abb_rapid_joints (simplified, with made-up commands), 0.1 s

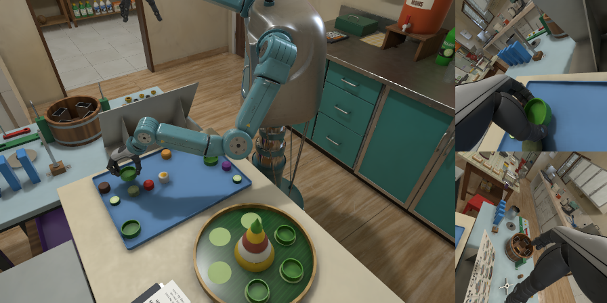R joints 114 0 -62 75 63 -110 66, 504 35 479, 0 0 -100, 100 0 0, 96, tips 15 -12 123, 21 106 124, 4 106 125. L joints 30 31 -7 85 33 -69 -1, 572 365 60, 1 0 -100, -100 8 -1, 52, tips 15 -14 124, 21 -80 126, 4 -80 125. Torso joints 326. Base. Camera 240 1146 813, -2 -76 -65, -100 3 0
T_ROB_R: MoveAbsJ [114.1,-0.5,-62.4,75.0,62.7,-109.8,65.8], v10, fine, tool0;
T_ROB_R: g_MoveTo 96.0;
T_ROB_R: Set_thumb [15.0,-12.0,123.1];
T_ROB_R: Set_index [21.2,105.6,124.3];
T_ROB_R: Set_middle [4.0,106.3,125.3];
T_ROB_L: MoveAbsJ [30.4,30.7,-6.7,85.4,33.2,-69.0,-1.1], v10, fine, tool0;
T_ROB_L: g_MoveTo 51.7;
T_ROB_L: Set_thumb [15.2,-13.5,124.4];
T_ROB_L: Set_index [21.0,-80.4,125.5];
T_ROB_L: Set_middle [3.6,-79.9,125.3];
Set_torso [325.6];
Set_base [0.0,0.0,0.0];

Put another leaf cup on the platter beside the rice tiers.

T_ROB_L: MoveAbsJ [22.2,34.3,-0.5,95.8,30.7,-72.9,7.7], v500, fine, tool0;
T_ROB_L: g_MoveTo 36.7;
T_ROB_L: Set_thumb [15.3,-24.6,123.3];
T_ROB_L: Set_index [20.4,-72.8,125.0];
T_ROB_L: Set_middle [3.7,-76.8,124.9];
